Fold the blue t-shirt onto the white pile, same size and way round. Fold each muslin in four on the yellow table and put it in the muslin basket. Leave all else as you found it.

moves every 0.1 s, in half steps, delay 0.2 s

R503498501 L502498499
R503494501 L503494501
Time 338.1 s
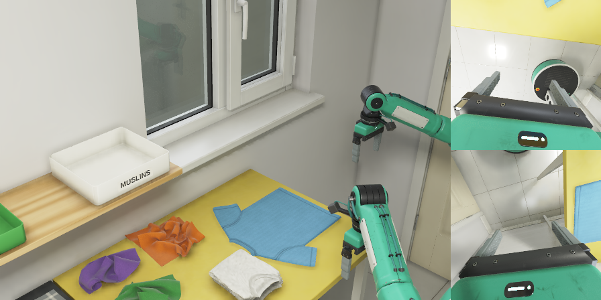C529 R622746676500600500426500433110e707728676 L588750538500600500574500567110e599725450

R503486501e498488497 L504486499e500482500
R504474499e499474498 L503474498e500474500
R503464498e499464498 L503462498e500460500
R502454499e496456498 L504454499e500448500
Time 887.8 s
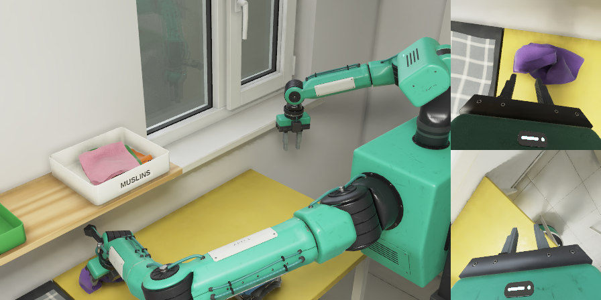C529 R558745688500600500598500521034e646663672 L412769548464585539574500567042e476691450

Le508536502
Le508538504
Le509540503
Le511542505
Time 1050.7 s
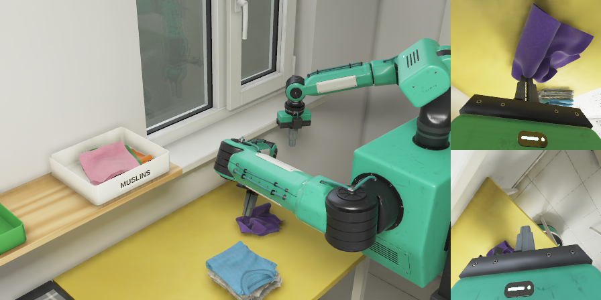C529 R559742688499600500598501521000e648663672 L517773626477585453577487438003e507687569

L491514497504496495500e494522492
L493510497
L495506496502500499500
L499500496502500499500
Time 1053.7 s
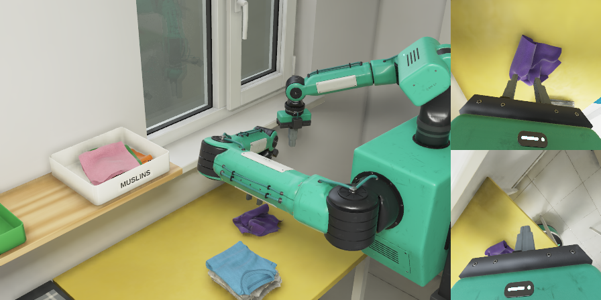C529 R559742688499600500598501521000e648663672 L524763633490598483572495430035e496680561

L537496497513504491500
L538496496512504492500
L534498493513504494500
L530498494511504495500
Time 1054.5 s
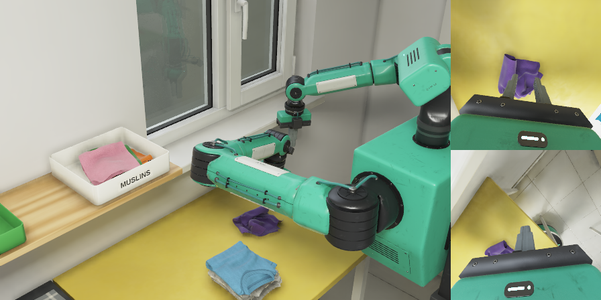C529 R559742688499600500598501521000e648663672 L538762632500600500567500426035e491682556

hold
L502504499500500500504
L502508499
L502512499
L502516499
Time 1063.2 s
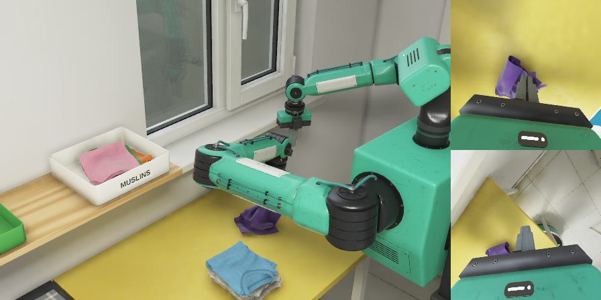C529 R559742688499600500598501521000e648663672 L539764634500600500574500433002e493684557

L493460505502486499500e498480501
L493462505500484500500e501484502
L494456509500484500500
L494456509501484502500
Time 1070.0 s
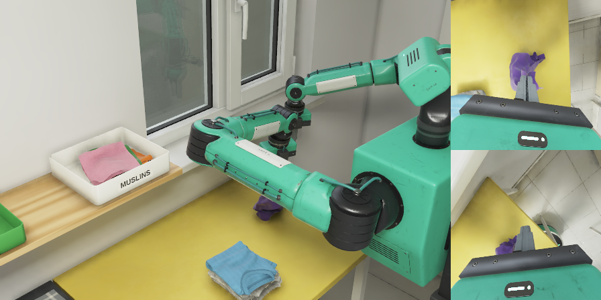C529 R559742688499600500598501521000e648663672 L539741635494599513591500541002e490665554

L516540463503500501500
L516538460504500502500
L516536460506500501500
L517536461
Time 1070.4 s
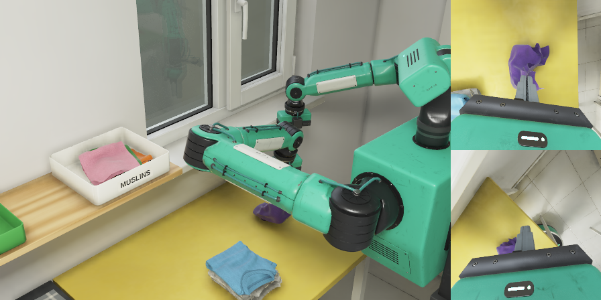C529 R559742688499600500598501521000e648663672 L542750627493599515591500541002e488668552

L517534461503498501500
L516532463504498502500
L516530463504500502500e499516498
L517530461e497514499
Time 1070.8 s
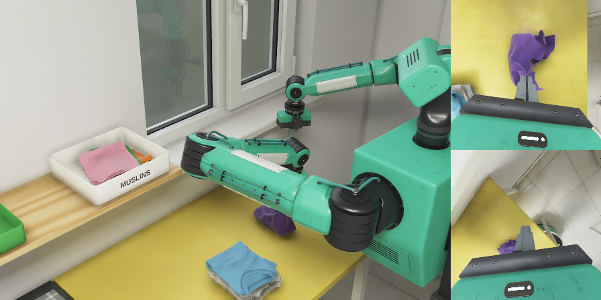C529 R559742688499600500598501521000e648663672 L546758620492598518591500541002e487672550

Re493504500 L516528463503500501500e498516497
L516528463504500502500
L516526463
L517524464503500501500
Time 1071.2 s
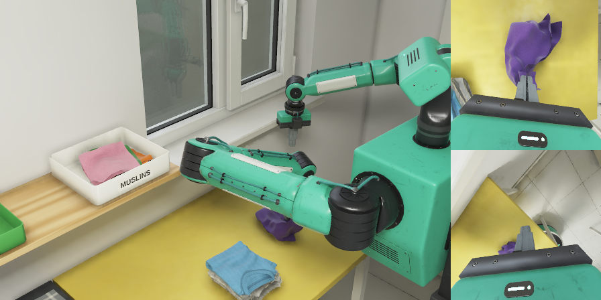C529 R558742688499600500598501521000e648663672 L549765612491597521591500541002e486676549

L513520467
L513520467503500501500
L515520468503500501500
L515518468e503516501
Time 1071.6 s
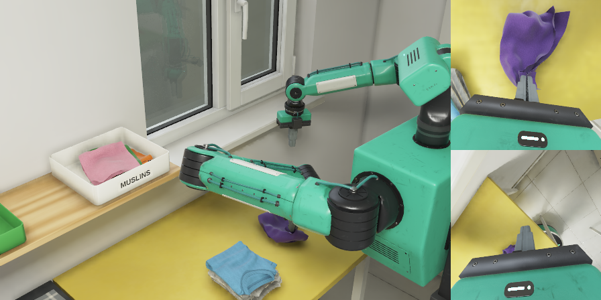C529 R559742688499600500598501521000e648663672 L553771605490597522591500541002e485680548

L514516471501500502500e502508503
L512514475503500501500
L512512475503500501500
L509510477
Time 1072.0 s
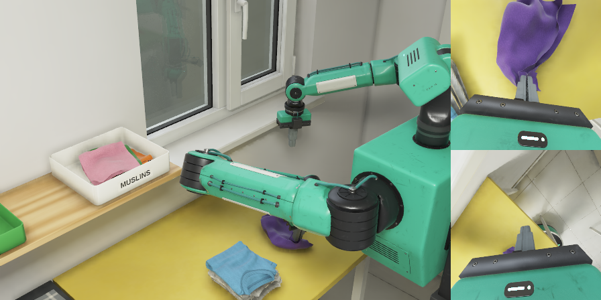C529 R559742688499600500598501521000e648663672 L556775599489596524591500541002e486683548

L506506484
hold
hold
hold
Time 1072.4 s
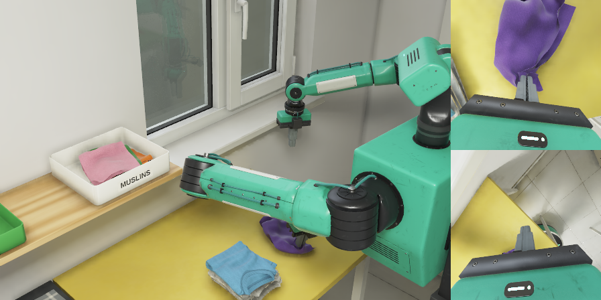C529 R559742688499600500598501521000e648663672 L557777595489596525591500541002e486686548

hold
R499500488500506500536 L500498500500500500536
R499500481500512500500
R499502477500514500500 L501498497
R500502476500516500500
R501504473500518500500
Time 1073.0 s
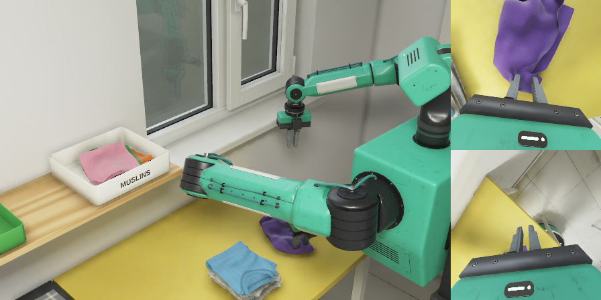C529 R558742687499600500599501517023e648663672 L557777595489596524591500541037e486686548

R500504471500520500500
R498504470500522500500 L501498497
R499504467500522500500 L501494497
R499506467500522500500e489496498 L499490496
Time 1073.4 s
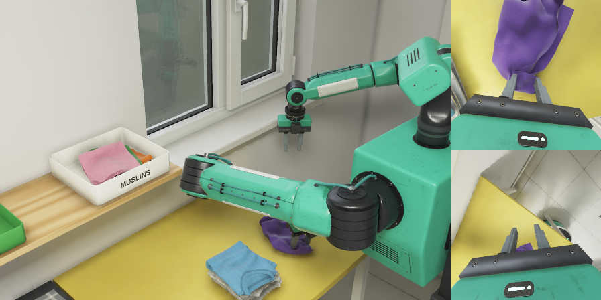C529 R558743681499600500600501503036e648663672 L557777595489596525591500541038e486686548

R498508465500524500500e486494497 L501488494
R498508465500526500500 L501488494
R500508464500526500500 L501486494
R500510464500526500500 L503484493
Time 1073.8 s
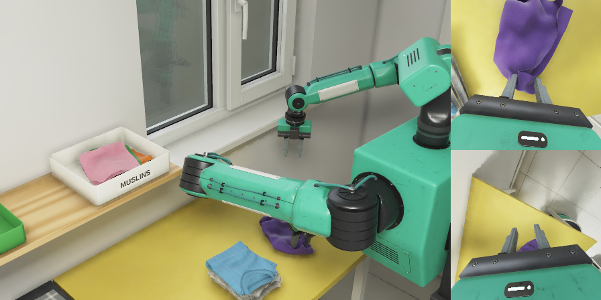C529 R558745674499600500599501486036e647662671 L557775594489596525591500541038e485685548

R501510463500528500500 L503484493
R501512463499528498500 L501484494
R498512462500528500500 L502484496
R498512462500528500500 L502484496
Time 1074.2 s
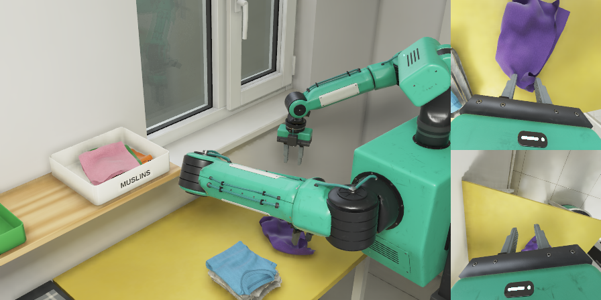C529 R557748667499600500594501465036e646662671 L558772594489596525591500541038e485684547

R500512464500528500500e483498497 L504484495496502498500
R500514464500528500500 L504484495493502497500
R500514464500528500500 L503484498491502497500
R501516463500528500500 L503484498491504497500e503478505
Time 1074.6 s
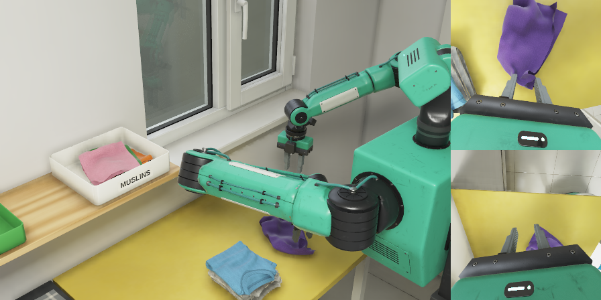C529 R557751659500600500584500446036e643662671 L558769593490597523592500540038e484682547

R501516466500528500500 L504486499492504496500
R501518466500528500500 L504486499491504497500
R501518466500528500500 L504486499491504497500
R500518468500528500500 L506488498492504496500
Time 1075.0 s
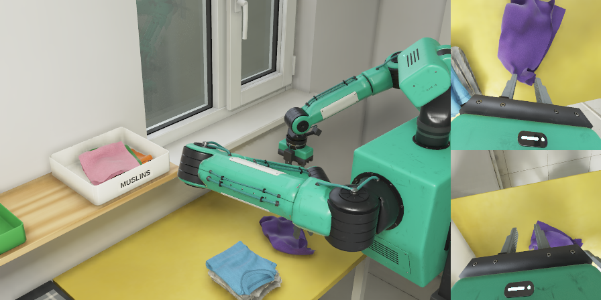C529 R557755652500600500570501429036e641663671 L559766593493598517592500538038e485678548

R500518468500526500500e481504496 L507488500492504496500
R500516468500524500500 L506490501492502498500
R500516471500524500500 L506490501492502498500
R501518473500524500500 L506492501493504497500
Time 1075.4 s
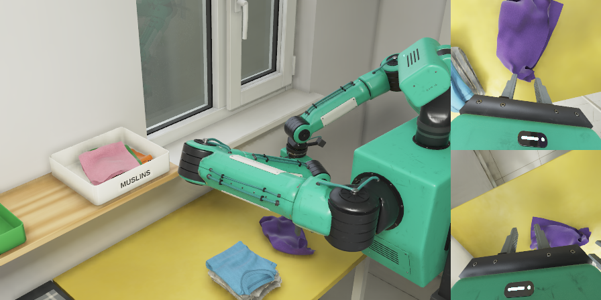C529 R557759645500600500554500416036e637665670 L560763593496599511594500535038e485676548

R501516473500522500500 L504492502493504497500
R501516473500522500500 L504494502493502497500
R501516477500520500500 L506494501493502497500
R501514480500518500500 L506494501
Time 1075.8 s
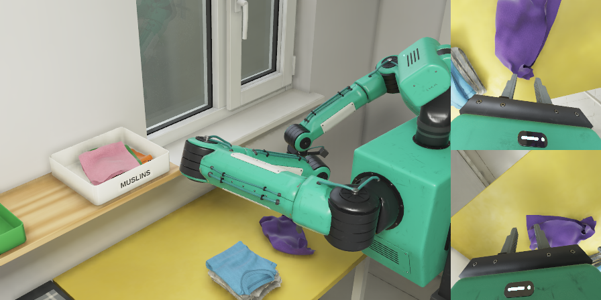C529 R557763639500600500538500407036e634667670 L561762594498600505595501533038e486675550

R501512480500518500500 L503496501497500499500
R501510480500516500500 L502498499496500498500
R500510483500512500500 L502498499
hold
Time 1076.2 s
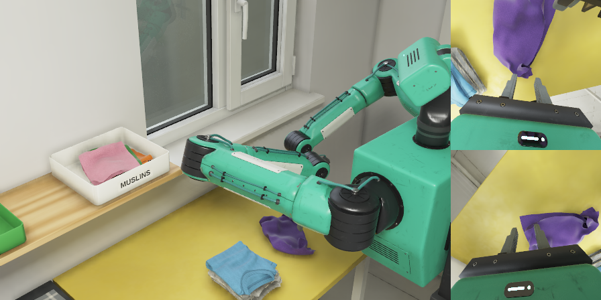C529 R557767635500600500524500403036e632669669 L562761595499600501595500532038e487674551

R502500496500502500500 L502498499500502500500
hold
hold
hold
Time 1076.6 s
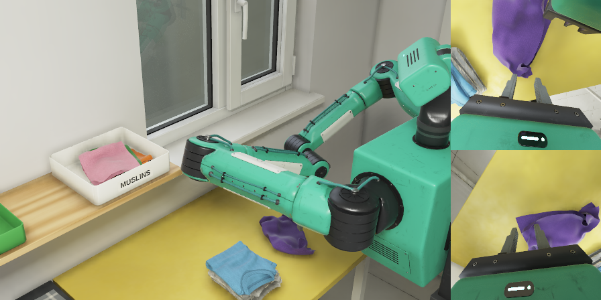C529 R557768633500600500518500402036e630670669 L562761595500600500595500531038e487675551

hold
hold
R500500500
hold
R502498499
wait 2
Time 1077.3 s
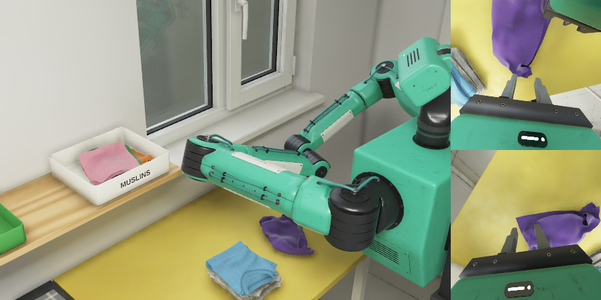C529 R557769633500600500518500402036e631670669 L562761595500600500595500531038e487675551

R503502498500500500503 L499496496500502500500
R503506498e497500499 L497492492500504500500
R503508498500500500495 L493488490500506500500
R506510498 L492486488500508500500
R506514498500498500500 L493486486500508500500
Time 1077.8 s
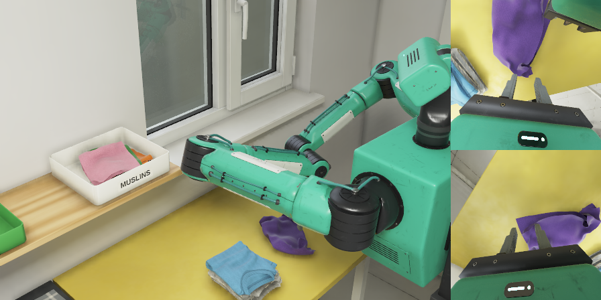C529 R557769633500600500518500402039e631670669 L562760594500600500596500529038e486674550

R506516498 L491484484500510500500
R506516498 L490482482500512500500
R503518498 L489480484500512500500
R502518499 L490480482500512500500
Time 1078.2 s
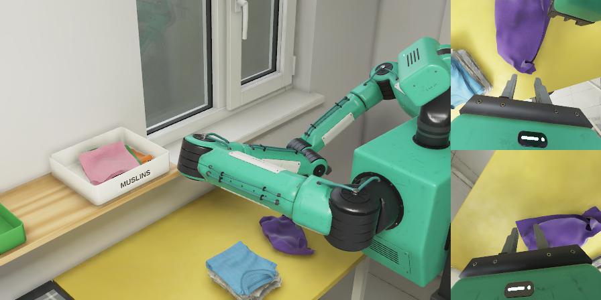C529 R558773633500600500519500402034e631672669 L560757592500600500597500523038e484672547

R502518499501498502500 L490482482500512500500
R502516499 L490482485500512500500
R501516497 L491482484500510500500
R498514497 L493484486500508500500
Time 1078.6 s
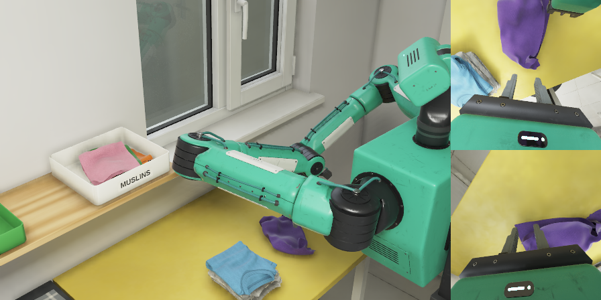C529 R559777633500600500519500402034e630675669 L557753588500600500599500514038e482669543

R498512497 L493488486500508500500
R499510498 L495490489498508501500
R499506498 L495490493498506501500
R499502498 L498494497
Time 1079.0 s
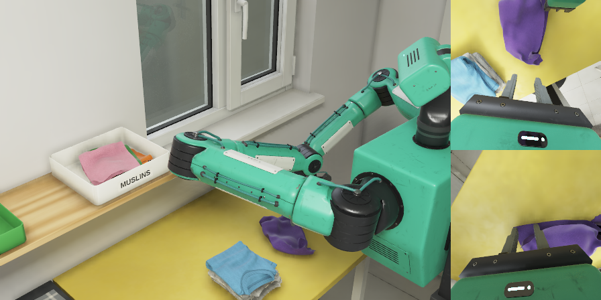C529 R558780633500600500520500402034e629677669 L555750585500600500600500506038e480666539

R501500497
hold
L501498497
Le499494498
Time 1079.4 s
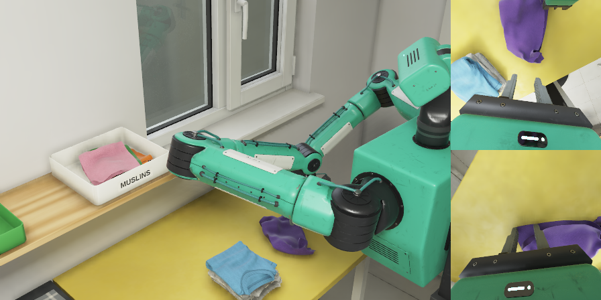C529 R558782633500600500520500402034e629678668 L554749585500600499600500504038e479666539

R499502498e491498497
R499504498
R499504498
R502506499
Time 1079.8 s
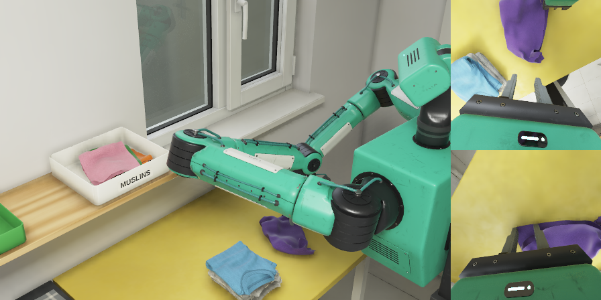C529 R558782633500600500520500402034e628678668 L554749584500600499600500504038e480664539

hold
hold
R502504499500500500497
R502504499500500500496
hold
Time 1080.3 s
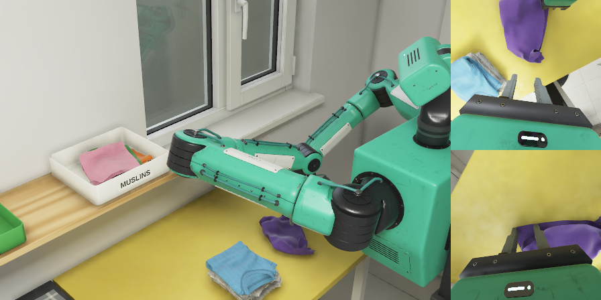C529 R558783633500600500520500402034e628678668 L554749584500600499600500504038e480664539

R502504499500500500497
hold
R503504498500500500497
hold
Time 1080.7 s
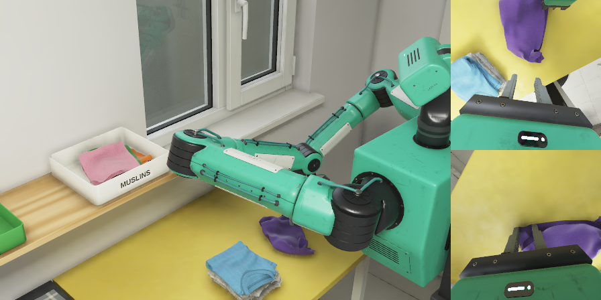C529 R557783633500600500520500402027e628678668 L554749584500600499600500504038e480665539

R502504499500500500497
hold
R503504498502500499497
hold
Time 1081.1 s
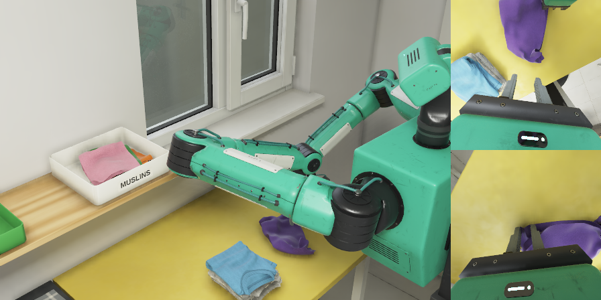C529 R557783633500600500520500402021e628678668 L554749584500600499600500504038e480665539

R502504499500500500497
hold
R503504501500500500497
hold
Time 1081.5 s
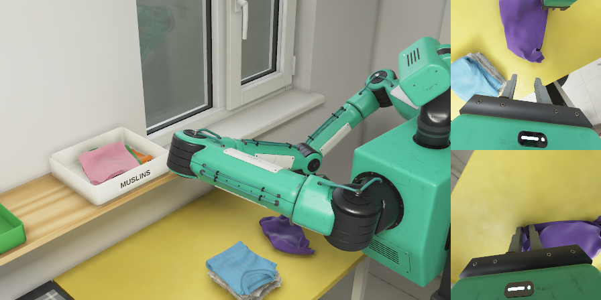C529 R557783633500600500520500402015e628678668 L554749584500600499600500504038e480664539

R502504499500500500497
hold
R504504499500500500497
hold
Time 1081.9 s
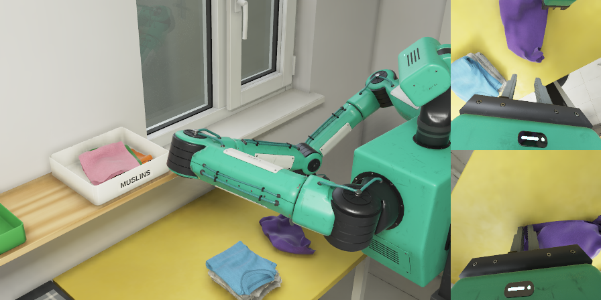C529 R557783633500600500520500402009e628678668 L554749584500600499600500504038e480664539

R503504498500500500497
hold
hold
hold
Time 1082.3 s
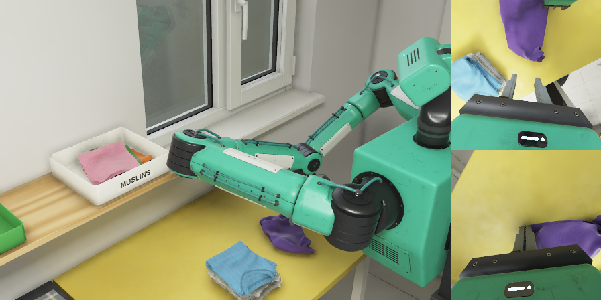C529 R557783633500600500520500402002e628678668 L554749584500600499600500504038e480664539

hold
R502504499502500499508
hold
R503504498500500500508
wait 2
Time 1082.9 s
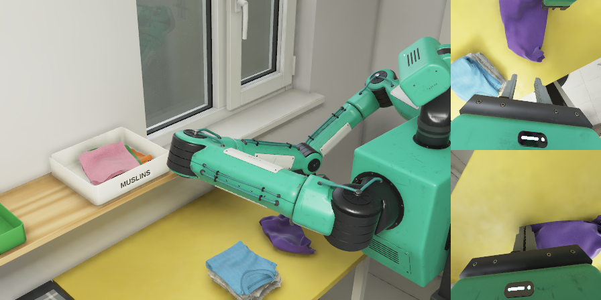C529 R557783633500600500520500402002e628678668 L554749584500600499600500504038e480664539

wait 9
R502504499500500500490
hold
hold
hold
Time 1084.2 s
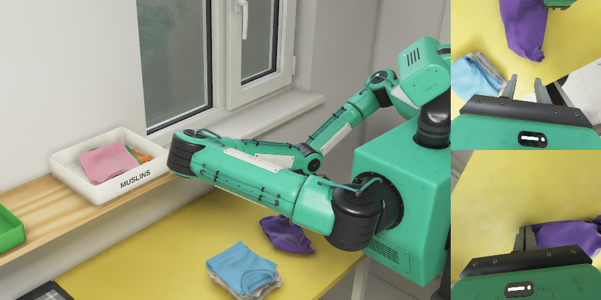C529 R557783633500600500520500402002e628678668 L554749584500600499600500504038e480664539

hold
R504498499 L498498497
R504492499500502500500 L494496495
R503484501 L490492492
R502480499500502500500 L488490494
R504478499500504500500 L487490492
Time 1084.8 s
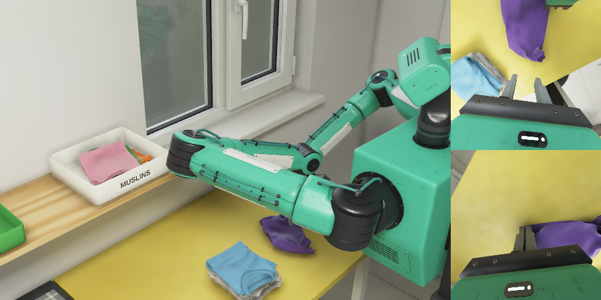C529 R558782633500600500519500402002e629678668 L554749584500600499600500504038e479664538

R504476499 L483490490
R504472499500504500500 L480490489
R504472499 L480488489
R504470499500504500500 L479488488
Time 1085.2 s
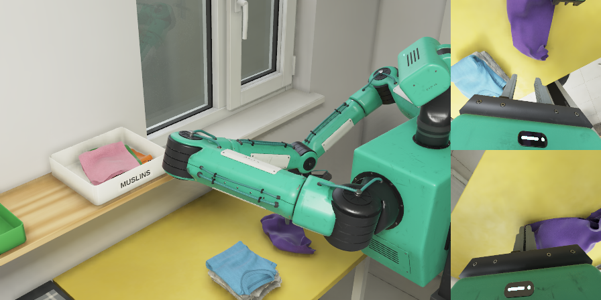C529 R558778633500600500517500401002e630675669 L550747583500600499600500504038e477663534

R504468499500504500500e502482499 L479488488
R503466498500506500500e502478499 L478486489
R502464496500508500500 L477486487
R502462496500510500500 L477486487
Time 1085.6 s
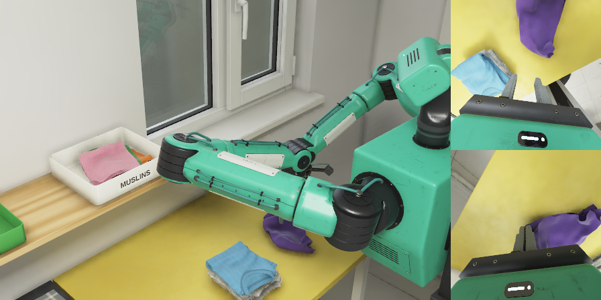C529 R559771633500600500514500401002e632671669 L546744580500600500600500504038e475662528

R507462495502512499500 L478486489
R507460495502514499500 L478486489e494486473
R505460494500514500500 L478488489e494488473
R505460494500514500500 L480488489
